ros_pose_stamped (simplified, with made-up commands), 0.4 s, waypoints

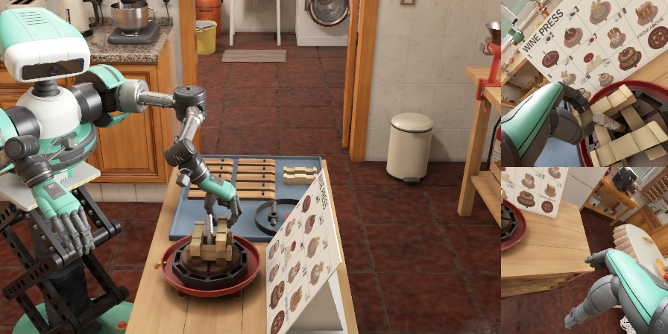R 516 -303 269, 0 0 -100, 100 0 0, 96, tips 15 -12 123, 21 106 124, 4 106 125, -13 107 122, -28 104 102. L 629 81 154, 0 -1 -100, -82 -58 0, 18, tips 15 -30 124, 24 -64 125, 6 -64 125, -10 -43 56, -22 -42 51. Base. Camera 1516 -970 1030, -53 71 -46, 80 60 0
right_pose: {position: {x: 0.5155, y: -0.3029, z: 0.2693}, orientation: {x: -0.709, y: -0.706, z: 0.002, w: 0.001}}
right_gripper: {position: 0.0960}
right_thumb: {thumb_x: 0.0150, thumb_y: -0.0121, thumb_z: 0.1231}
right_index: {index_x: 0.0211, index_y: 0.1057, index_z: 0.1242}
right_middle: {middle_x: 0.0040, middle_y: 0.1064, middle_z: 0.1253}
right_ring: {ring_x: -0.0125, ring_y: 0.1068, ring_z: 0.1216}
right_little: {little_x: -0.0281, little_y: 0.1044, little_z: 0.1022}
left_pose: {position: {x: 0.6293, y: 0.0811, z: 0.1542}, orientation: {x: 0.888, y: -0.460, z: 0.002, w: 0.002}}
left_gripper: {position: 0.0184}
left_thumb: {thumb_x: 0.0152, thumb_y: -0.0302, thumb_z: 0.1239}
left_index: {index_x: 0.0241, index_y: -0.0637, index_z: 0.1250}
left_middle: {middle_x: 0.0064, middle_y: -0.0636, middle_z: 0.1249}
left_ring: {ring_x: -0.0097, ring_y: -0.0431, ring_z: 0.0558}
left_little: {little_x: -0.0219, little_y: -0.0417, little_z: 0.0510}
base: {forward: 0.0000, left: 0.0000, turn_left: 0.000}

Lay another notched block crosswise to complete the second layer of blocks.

right_pose: {position: {x: 0.5153, y: -0.3025, z: 0.2695}, orientation: {x: -0.709, y: -0.706, z: 0.002, w: 0.001}}
right_thumb: {thumb_x: 0.0149, thumb_y: -0.0120, thumb_z: 0.1231}
right_index: {index_x: 0.0211, index_y: 0.1056, index_z: 0.1242}
right_middle: {middle_x: 0.0039, middle_y: 0.1063, middle_z: 0.1253}
right_ring: {ring_x: -0.0126, ring_y: 0.1067, ring_z: 0.1216}
right_little: {little_x: -0.0282, little_y: 0.1043, little_z: 0.1022}
left_pose: {position: {x: 0.6310, y: 0.0809, z: 0.1468}, orientation: {x: 0.888, y: -0.460, z: 0.007, w: 0.002}}
left_gripper: {position: 0.0030}
left_thumb: {thumb_x: 0.0173, thumb_y: -0.0535, thumb_z: 0.1159}
left_index: {index_x: 0.0222, index_y: -0.0517, index_z: 0.1209}
left_middle: {middle_x: 0.0052, middle_y: -0.0516, middle_z: 0.1199}
left_ring: {ring_x: -0.0098, ring_y: -0.0433, ring_z: 0.0556}
left_little: {little_x: -0.0215, little_y: -0.0417, little_z: 0.0510}
base: {forward: 0.0001, left: -0.0001, turn_left: 0.000}
